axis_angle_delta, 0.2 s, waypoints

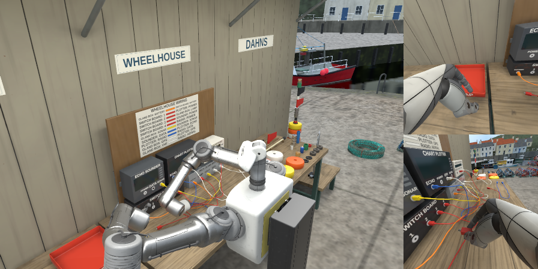R 587 -23 123, 63 -8 -77, -11 -99 1, 0, tips 17 39 134, 18 63 135, 7 49 68, -11 47 60. L 498 345 252, 17 -39 -91, -91 -41 0, 16, tips 15 -28 134, 16 -74 135, 7 -47 80, -11 -44 71. Base. Camera -442 903 1168, 61 -69 -38, -76 -65 -3

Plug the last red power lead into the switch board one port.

right position: 5.7 0.8 -2.7; rotation: 0.08 -0.04 1.00 4.5; gripper: 0.0; thumb: 0.6 3.7 -2.0; index: 0.7 -3.6 -2.1; middle: 0.0 0.0 0.0; ring: 0.0 0.0 0.0
left position: 0.1 -0.1 0.0; rotation: 0.07 -0.10 0.99 0.4; gripper: 1.6; thumb: 0.0 0.0 0.0; index: 0.0 0.0 0.0; middle: 0.0 0.0 0.0; ring: 0.0 0.0 -0.1
base: 0.0 0.0 0.0
